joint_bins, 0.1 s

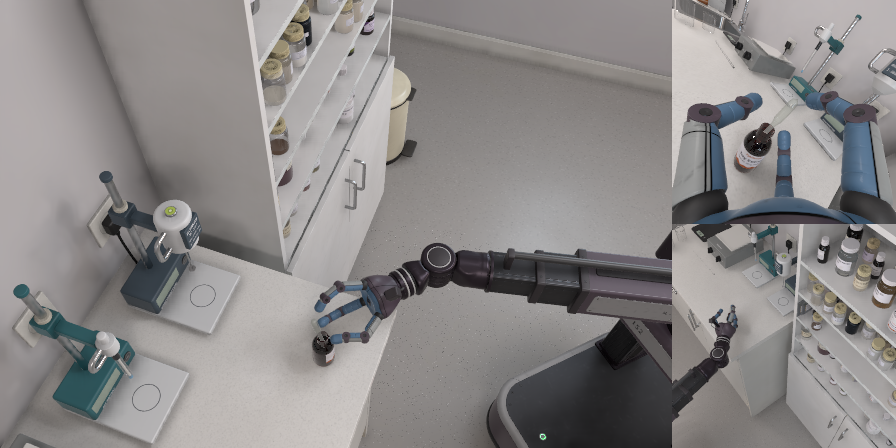R joints 33 58 64 87 -37 3, 768 -286 1048, 100 7 -3, 7 -100 0, 56, tips 0 -36 146, 31 18 146, -31 18 146. Torso joints 576. Camera 966 213 2139, -23 -52 -82, -91 42 -1

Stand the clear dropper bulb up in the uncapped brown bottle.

131 124 124 130 125 126 101 128 128 128 128 128 128 128 128 128 128
